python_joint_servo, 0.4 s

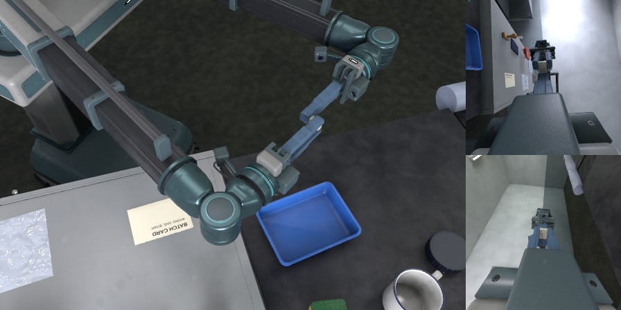R joints 18 159 172 90 -94 0, 803 -169 251, 24 97 0, 0 0 -100, 15. L joints -6 182 208 90 -98 0, 781 -147 250, -24 -97 0, 0 0 100, 0. Torso joints 523. Camera 885 -630 820, -26 50 -83, 88 48 1
right.servo_j([0.319, 0.159, 0.172, 1.573, -1.647, 0.002])
right.gripper.move(0.015)
left.servo_j([-0.109, 0.182, 0.208, 1.571, -1.704, 0.000])
left.gripper.move(0.000)
torso.move(0.523)

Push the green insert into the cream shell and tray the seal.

right.servo_j([0.316, 0.158, 0.170, 1.572, -1.687, 0.001])
right.gripper.move(0.000)
left.servo_j([-0.108, 0.186, 0.212, 1.572, -1.666, 0.000])
